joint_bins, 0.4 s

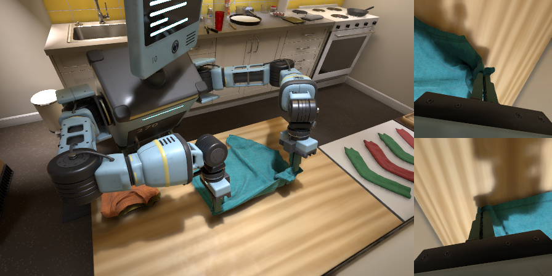R joints 138 14 -97 96 -95 85 2, 548 -17 53, 29 -4 -96, -94 16 -29, 3. L joints 144 50 -99 97 92 -81 128, 602 278 102, 28 -4 -96, 95 -15 28, 4. Torso joints 272. Base. Camera 782 -251 648, -58 45 -68, 58 81 4

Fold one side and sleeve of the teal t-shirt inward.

132 129 121 151 105 126 146 14 127 157 128 179 99 144 159 0 128 128 128 128
